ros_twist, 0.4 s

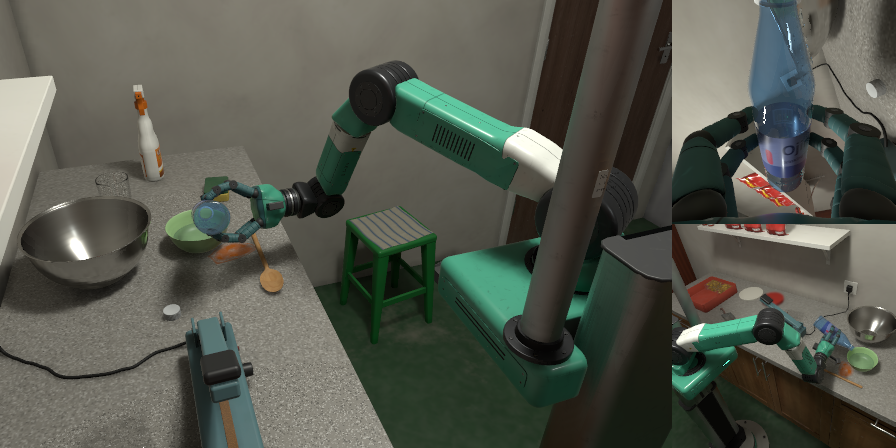R 479 512 166, -15 99 7, -45 0 -89, 54, tips 18 -36 146, 18 34 146, -18 34 146, -18 -36 146. Camera -466 581 710, 80 -28 -52, -33 -94 0

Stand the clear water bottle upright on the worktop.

twist: {linear: {x: -0.158, y: -0.074, z: 0.010}, angular: {x: 0.00, y: -0.86, z: 0.00}}
gripper: {position: 0.039}
thumb: {thumb_x: 0.000, thumb_y: 0.000, thumb_z: 0.000}
index: {index_x: 0.000, index_y: 0.000, index_z: 0.000}
middle: {middle_x: 0.000, middle_y: 0.000, middle_z: 0.000}
ring: {ring_x: 0.000, ring_y: 0.000, ring_z: 0.000}
